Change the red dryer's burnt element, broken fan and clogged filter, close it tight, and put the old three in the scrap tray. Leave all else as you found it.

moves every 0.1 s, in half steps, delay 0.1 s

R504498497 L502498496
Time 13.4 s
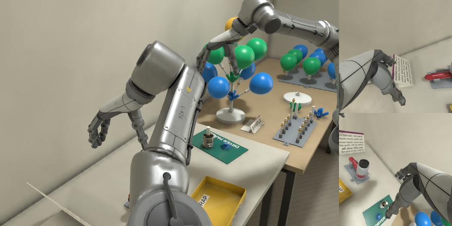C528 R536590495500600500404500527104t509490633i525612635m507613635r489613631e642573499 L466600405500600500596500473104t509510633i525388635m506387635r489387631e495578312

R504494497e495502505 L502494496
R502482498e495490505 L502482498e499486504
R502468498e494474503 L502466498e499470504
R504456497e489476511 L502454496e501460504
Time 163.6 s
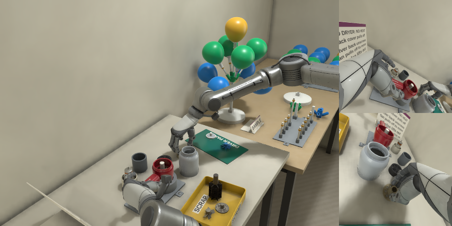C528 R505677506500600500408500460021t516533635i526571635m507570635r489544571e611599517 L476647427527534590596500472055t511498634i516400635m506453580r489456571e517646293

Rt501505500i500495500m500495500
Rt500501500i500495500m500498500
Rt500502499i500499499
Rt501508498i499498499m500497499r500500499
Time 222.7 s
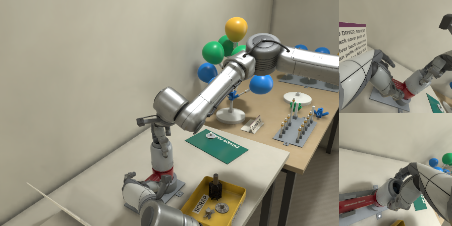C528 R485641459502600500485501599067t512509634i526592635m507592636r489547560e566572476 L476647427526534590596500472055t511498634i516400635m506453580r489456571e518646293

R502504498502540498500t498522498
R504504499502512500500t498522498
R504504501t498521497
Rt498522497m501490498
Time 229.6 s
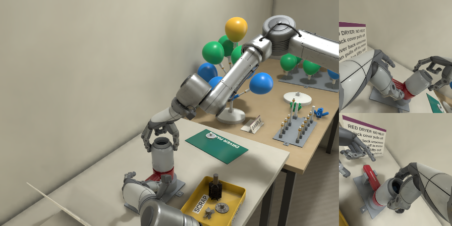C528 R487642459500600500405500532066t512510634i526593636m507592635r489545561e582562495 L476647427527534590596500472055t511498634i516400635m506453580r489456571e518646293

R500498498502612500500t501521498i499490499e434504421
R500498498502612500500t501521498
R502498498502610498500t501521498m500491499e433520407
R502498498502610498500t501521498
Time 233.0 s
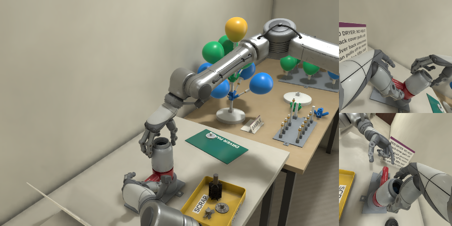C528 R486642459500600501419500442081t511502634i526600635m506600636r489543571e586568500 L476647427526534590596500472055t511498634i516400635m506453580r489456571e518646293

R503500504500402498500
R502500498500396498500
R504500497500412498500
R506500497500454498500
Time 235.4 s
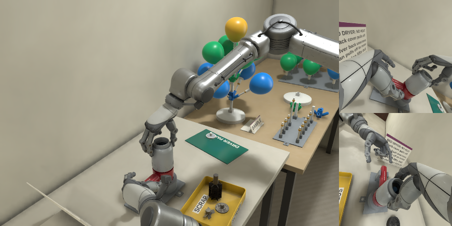C528 R486642459501600501409501459067t512509634i526592635m507592635r489544564e586561498 L476647427527534590596500472055t511498634i516400635m506453580r489456571e518646293

R506498499500570502500t501521498r500501498
R504498499500574502500t501521498
R502498498500584502500t501521498m500490499r500502499
R500498498500598502500t501521498e460514465
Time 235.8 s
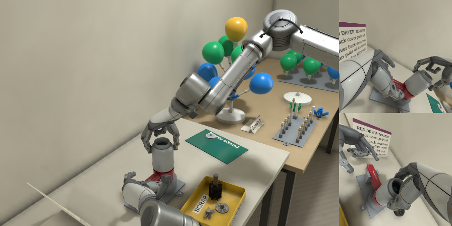C528 R486642459501600500402501519067t512509634i526592636m507592635r489545561e585559496 L476647428527534590596500472055t511498634i516400635m506453580r489456571e518646293

R500498498500608502500t501521498
R500498498500610500500t501521498e437500423
R502498498502610498500t501521498
R502498498502612498500t501521498
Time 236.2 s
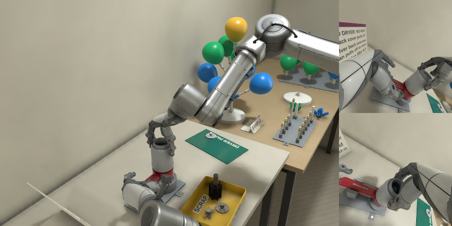C528 R486642459500600499437501578067t512509634i526592636m507592635r489546561e576559487 L476647427526534590596500472055t511498634i516400635m506453580r489456571e518646293

R502498498502612500500t501521498e438530403
R502498498502610498500t502521498
R504498497500582498500t502522498
R504498497500538498500t502522498
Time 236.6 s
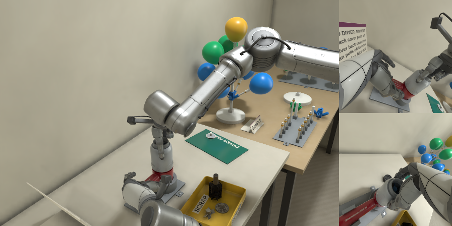C528 R486642459499600500512500599067t512509634i526592636m507592636r489546561e564564468 L476647427526534590596500472055t511498634i516400635m506453580r489456571e518646293

Rt502521498
Rt502521498
Rt502521498
Rt502521498
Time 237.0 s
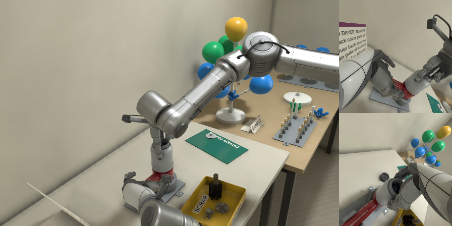C528 R486642459500600500521500598067t512509634i526592636m507592636r489546561e562567464 L476647427527534590596500472055t511498634i516400635m506453580r489456571e518646293

Rt502521498
R502496502t502521498
Rt502521498
Rt502521498
Rt502521498
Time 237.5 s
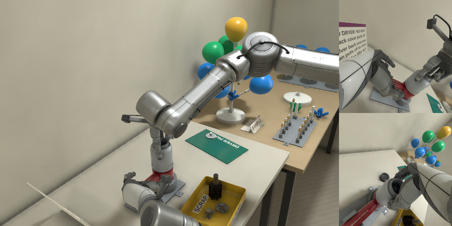C528 R486642459500600500521500598069t512507634i526593636m507593636r489546561e562567464 L476647427527534590596500472055t511498634i516400635m506453580r489456571e518646293

Rt502521498
Rt501515499i499492499m500493499
Rt500504500i500498500m500498500
Rt500499500i500501500m500501500
hold
R504498501500498500500i500501500m500501500
Rt500499500i500501500m500501500
R504498501500488500500t500497500i500504500m500503500
R504498501500450502500t499494500i500506500m500506500r500499503e519476537
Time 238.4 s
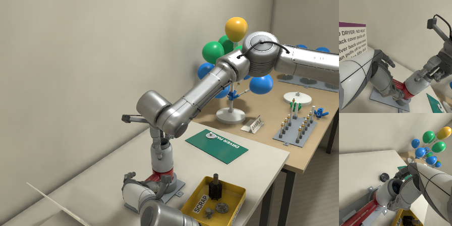C528 R486642459500600500519500598072t511506634i526594636m507594636r489546561e562566464 L476647427527534590596500472055t511498634i516400635m506453580r489456571e518646293

R504498501500410502500r500499506
R508498503500392500500t500498500r500499506
R506498501500388500500i499501500r500499506e557482588
R504498501498388500500t500501500r500498505
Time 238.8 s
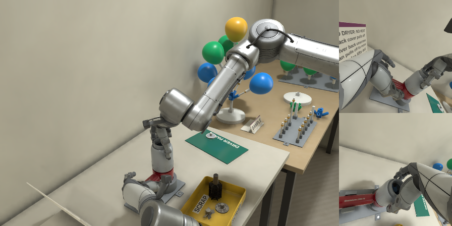C528 R486642459500600501456500590082t511501634i526599636m507600636r489545567e569560477 L476647427527534590596500472055t511498634i516400635m506453580r489456571e518646293

R504498501498390500500e562500581
R506500501498390502500
R506498501498392502500r500500501e549502555
R504496502498408502500
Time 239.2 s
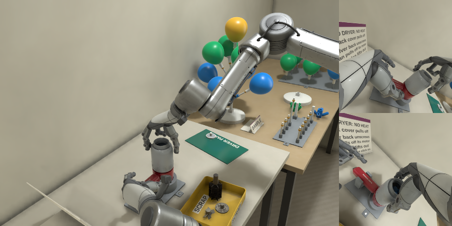C528 R486642459501600501402501519082t511502634i525600636m507600636r489543571e584559496 L476647427527534590596500472055t511498634i516400635m506453580r489456571e518646293

R502496502496422501500e512476504
R502498502496430499500
R500494502498436502500
R502496502500440502500e500548518
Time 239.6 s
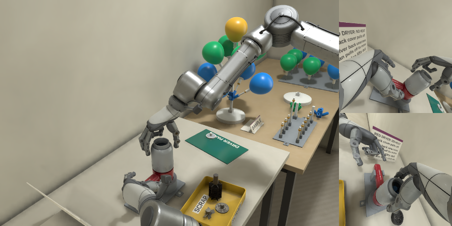C528 R486642459501600500406501466082t511502634i525600636m507600636r489543571e585554495 L476647427526534590596500472055t511498634i516400635m506453580r489456571e518646293

R504498501500442500500e503600537
R504500502500438500500e496626530
R502498502500420500500e474628499
R504500502500402498500
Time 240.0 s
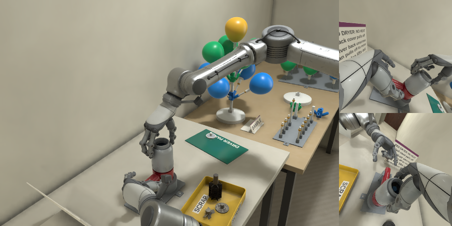C528 R486642460500600501427500432082t511502634i525600636m507600636r489543571e586570501 L476647428526534590596500472055t511498634i516400635m506453580r489456571e518646293

R504500501500392498500
R502498498500398500500
R505500495500434500500
hold
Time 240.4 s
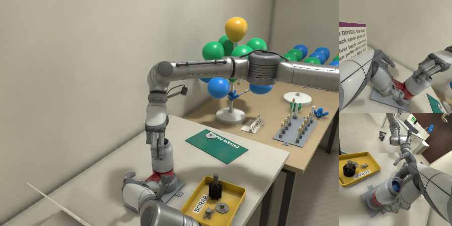C528 R485642459499600499494499400082t511502634i525600636m507600636r489543571e571586484 L476647427527534590596500472055t511498634i516400635m506453580r489456571e518646293

R508496501502496498500
R506496503
hold
hold
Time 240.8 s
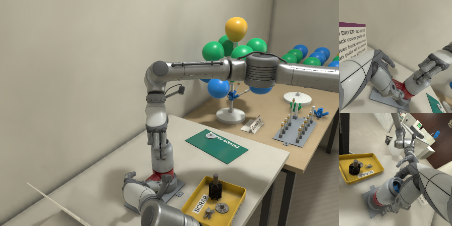C528 R486642460500600500496500400082t511502634i525600636m507600636r489543571e570586483 L476646428527534590596500472055t511498634i516400635m506453580r489456571e518646293

hold
hold
R508498501
hold
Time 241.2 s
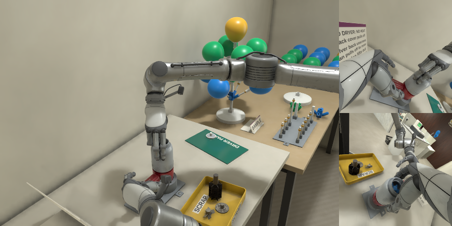C528 R486642460500600500496500400082t511502634i525600636m507600636r489543571e570585483 L476647427527534590596500472055t511498634i516400635m506453580r489456571e518646293

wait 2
Rt500503500i500497500m500497500
Rt501506500i500494500m500493500
R506498501500502500500t501509500i500491500m500490500
Rt502510500i500496500m500489500
